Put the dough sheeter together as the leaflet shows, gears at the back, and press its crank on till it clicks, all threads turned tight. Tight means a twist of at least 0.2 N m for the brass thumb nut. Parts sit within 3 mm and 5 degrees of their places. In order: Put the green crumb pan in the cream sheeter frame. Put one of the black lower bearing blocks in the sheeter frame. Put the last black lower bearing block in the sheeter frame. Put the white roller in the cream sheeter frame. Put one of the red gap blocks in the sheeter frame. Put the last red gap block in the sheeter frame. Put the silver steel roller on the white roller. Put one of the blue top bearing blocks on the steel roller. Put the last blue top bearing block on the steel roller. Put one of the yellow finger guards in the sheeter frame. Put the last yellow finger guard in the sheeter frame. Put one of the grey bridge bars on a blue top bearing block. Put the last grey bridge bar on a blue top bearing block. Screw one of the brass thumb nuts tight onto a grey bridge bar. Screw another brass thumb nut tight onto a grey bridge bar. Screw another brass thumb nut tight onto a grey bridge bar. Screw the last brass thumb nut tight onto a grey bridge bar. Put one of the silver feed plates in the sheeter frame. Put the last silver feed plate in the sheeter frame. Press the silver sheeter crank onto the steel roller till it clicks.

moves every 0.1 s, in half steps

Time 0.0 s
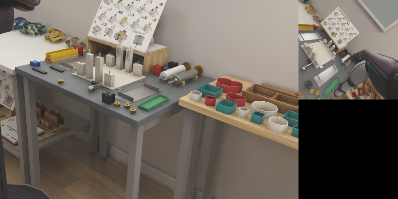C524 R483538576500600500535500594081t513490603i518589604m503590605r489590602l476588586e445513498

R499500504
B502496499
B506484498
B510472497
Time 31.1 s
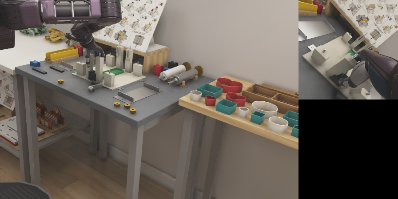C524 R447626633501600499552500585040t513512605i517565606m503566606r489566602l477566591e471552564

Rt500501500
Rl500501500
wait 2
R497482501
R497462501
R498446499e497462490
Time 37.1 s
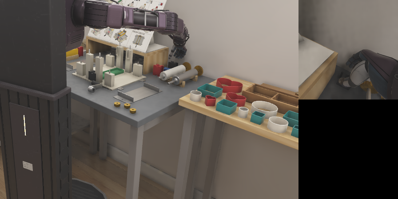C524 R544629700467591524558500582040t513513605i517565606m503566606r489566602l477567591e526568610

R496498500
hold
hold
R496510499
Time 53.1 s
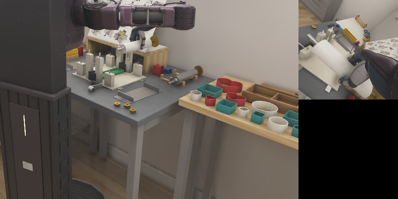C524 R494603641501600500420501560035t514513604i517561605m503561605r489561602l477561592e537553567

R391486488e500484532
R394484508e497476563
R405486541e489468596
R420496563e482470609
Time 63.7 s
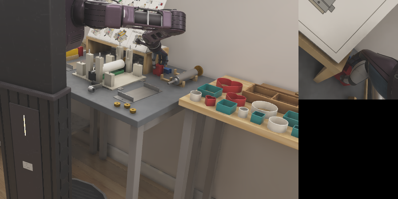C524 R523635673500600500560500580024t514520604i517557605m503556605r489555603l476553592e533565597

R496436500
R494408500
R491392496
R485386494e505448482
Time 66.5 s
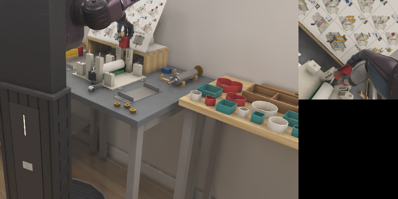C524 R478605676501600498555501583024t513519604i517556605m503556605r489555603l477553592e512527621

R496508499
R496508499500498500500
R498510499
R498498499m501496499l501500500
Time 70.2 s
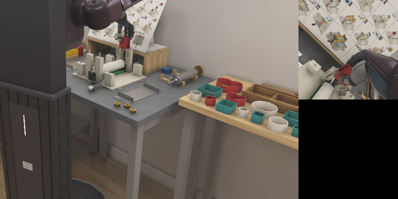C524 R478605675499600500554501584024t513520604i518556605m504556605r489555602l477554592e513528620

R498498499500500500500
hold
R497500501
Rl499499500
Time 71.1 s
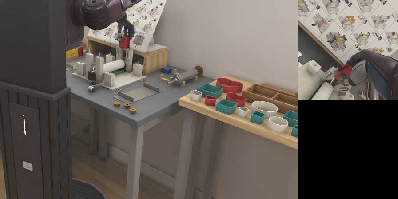C524 R478605675499600500554501584024t513520604i518556605m504556605r489555602l476553592e514528619

R498496499
hold
hold
hold
R496500500501500503500
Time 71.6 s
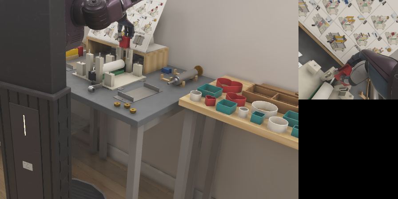C524 R478604675499600500554501584024t513520604i518556605m504556605r489555602l476553592e514528619

R496504500
R496506500r501498499l501499500
R496508500
R496508500
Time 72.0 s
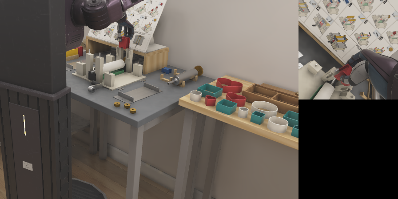C524 R478605676498600500554501584024t513520604i518556605m504556605r490555602l476553592e514529619

R498498499
R498498499
hold
hold
hold
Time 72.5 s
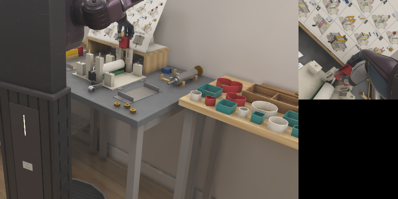C524 R478605676498600500554501584024t513520604i518556605m504556605r490555602l476553592e514529619

hold
R496496499
R496492499
hold
Rr500499500
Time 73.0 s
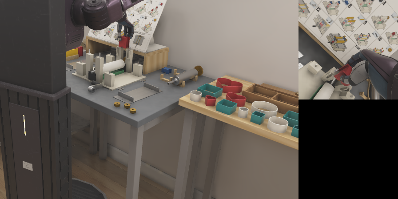C524 R478604676498600500554501584024t513520604i518556605m504556605r490555602l476553592e514529619

hold
hold
R498500499
R500504500
R500508500501500503500
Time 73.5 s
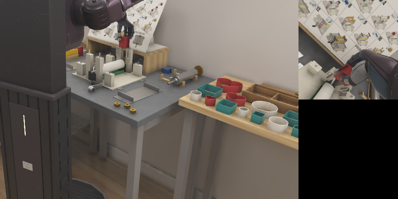C524 R478605676498600500554501584024t513520604i518556605m504556605r490555602l476554592e514529619

R500508500
R498508499500500500500
R498498499
hold
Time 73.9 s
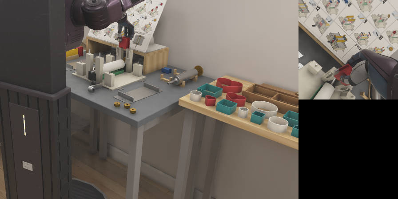C524 R478605676497600500554501584024t513520604i518556605m504556605r490555602l476554592e515530619

hold
hold
hold
hold
R498496499
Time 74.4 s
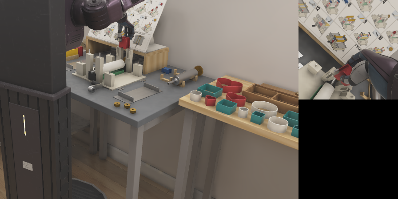C524 R478605676497600500554501584024t513520604i518556605m504556605r490555602l476554592e515529619

R498492499
hold
hold
hold
R496500499
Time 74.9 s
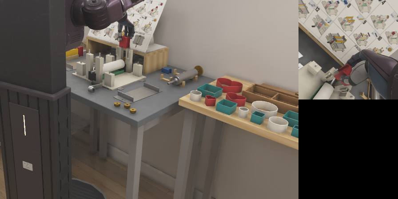C524 R478604676497600500554501584024t513520604i518556605m504556605r490555602l476554592e515529618

R494504498501502498500
R494508498
R496510499
R498510499
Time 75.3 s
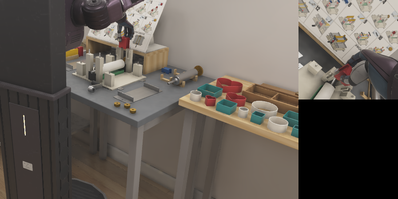C524 R478605676498600501555500584024t513520604i518556605m504556605r490555602l476554592e514530619

R498498499t501518495m499496499l501498499
hold
hold
hold
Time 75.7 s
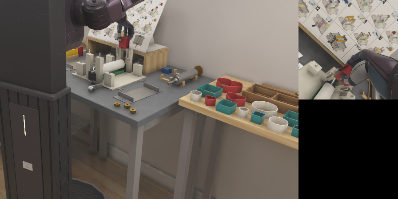C524 R478605676498600501555501584024t513520604i518556605m503556605r490555602l476553591e514530619

hold
hold
R498496499
R498492499
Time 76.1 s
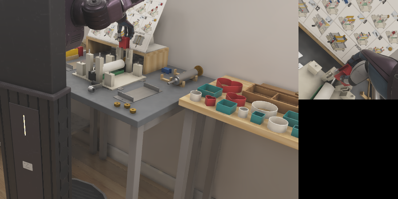C524 R478605676498600501555501584024t514520604i518557606m503556605r490555602l476553591e514530619

hold
R496496499
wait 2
Rt499519495r499499500l500499500
R501500498
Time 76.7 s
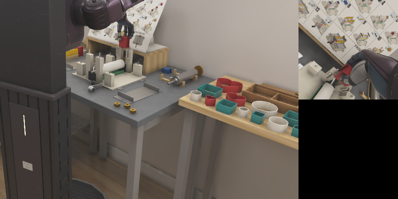C524 R478604676498600501555501584024t513520604i518557606m503556605r489555602l476553591e514529619

R504498495501496503500
R505498493
R502498494502496501500
hold
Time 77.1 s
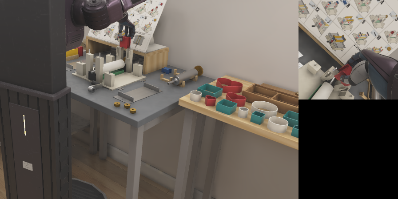C524 R479604675497600501553501585024t513520605i518557606m503556605r489555602l476553592e516530617

R496500500500500500500
hold
hold
R498502499
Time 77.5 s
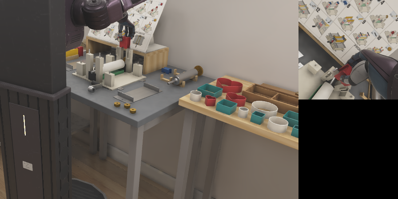C524 R479604675496600501553501585024t513520605i518557606m503556605r489555602l476553592e516530617

R498506499499502497500t499518495i500490497m501495498r501498499
R498508499
R496508500
R498508499
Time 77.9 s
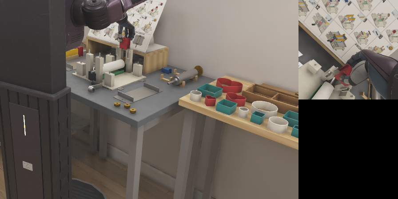C524 R479606675497600501553501584024t513520605i518556605m503556605r489555602l476553592e516531618

R498506499
Rr500499500
hold
hold
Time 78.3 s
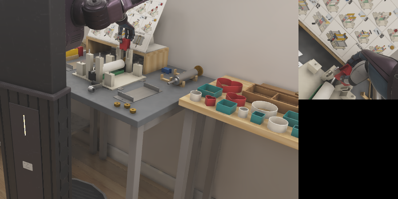C524 R479607675497600501553501585024t513520605i518556605m503556605r489555602l476553592e516531618

R496516499
R496532499
R498542499
R498546499e499528515
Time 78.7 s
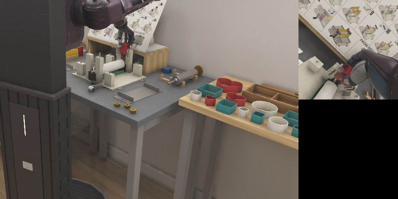C524 R479614675497600501553501585024t513520605i518556605m504556605r489555602l476553592e516535620

R498548499502500501500e499528513
R496546499
R496540499
R496530499
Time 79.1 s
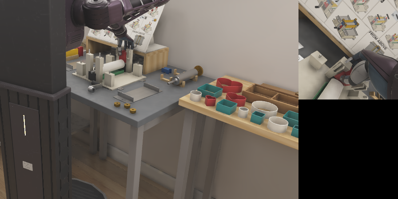C524 R479623675497600501553500585024t513520605i518556605m503556605r489555602l476553592e515542623

R496516499
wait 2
Rt499514496i500493498m500496499
Rt500505499i500498499m500499499r500499500l500499500
Rt500499500i500501500m500501500r500501500l500501500
Rt500497500i500503500m500503500r500504500l500503500
Rt500495500i500505500m500505500r500505500l500504500
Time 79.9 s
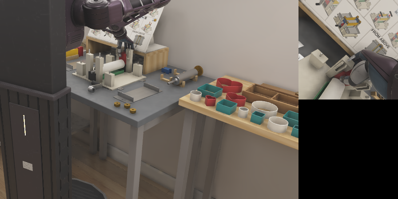C524 R479625675497600502553500585028t513518605i518559605m503558605r489557602l476554592e515543624

Rt500493500i500508500m500509500r500509500l499513500
Rt500496500i500506500m500506500l500511500
Ri500503500l501509500
hold
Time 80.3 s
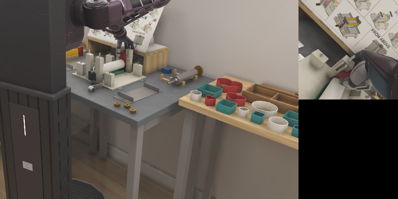C524 R478625675497600502553500585040t513513605i518566605m503565605r489565602l476566592e515543624

hold
Rt500501500
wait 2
R498484499t500504500i500498500m500499500r500498500l500498500
R498468499t500509499i500495500m500498500
